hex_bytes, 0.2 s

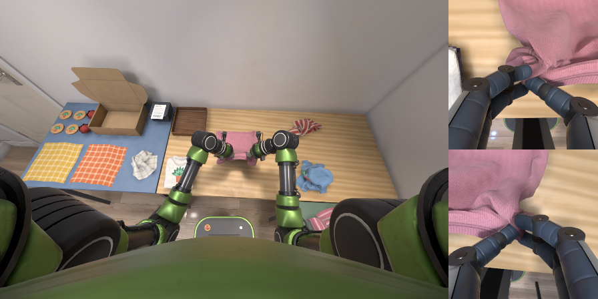R 157 762 357, 1 97 26, 98 -5 17, 0, tips 0 -13 145, 12 -1 144, -12 -1 146. L -5 763 356, 0 97 25, 98 5 -17, 0, tips 0 10 143, 12 1 144, -12 0 145. Base. Head 0 63. Camera 943, 0 89 45, 100 0 0

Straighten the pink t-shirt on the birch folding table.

8028037FA800800800FFF800800800800800800800800800800800800800800800FFB800800800800800800800800800800800800800800
